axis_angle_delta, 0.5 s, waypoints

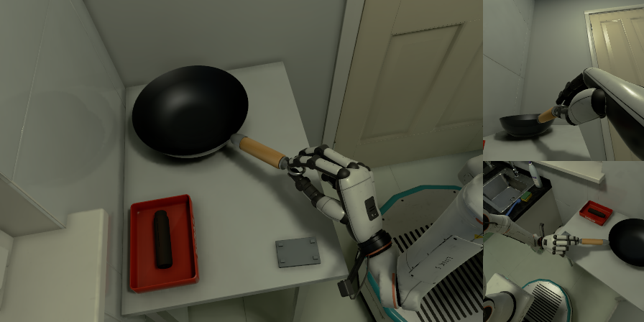R 557 -190 932, 46 -85 -25, -35 -44 83, 5, tips 21 55 177, 33 81 178, 9 81 178, -14 57 94, -30 55 84. Base. Camera 753 179 1611, -12 -53 -84, -94 33 -8

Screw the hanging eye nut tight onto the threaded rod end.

position: -0.1 -0.1 0.0; rotation: 0.47 -0.84 -0.26 54.4; gripper: 0.0; thumb: 0.0 0.6 -0.2; index: 0.0 -0.8 -0.1; middle: -0.1 -0.4 -0.2; ring: 0.0 0.0 -0.1; little: 0.0 0.0 0.0
